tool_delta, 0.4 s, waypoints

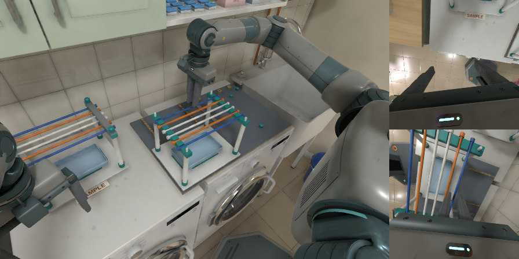R 27 491 655, -4 100 7, -71 -8 70, 19. L -253 472 162, 0 100 0, 58 0 82, 128. Base. Camera 736, 5 70 71, 100 -7 0

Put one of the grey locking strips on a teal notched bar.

R438557548483492436509 L500500500500500500500 B500500500
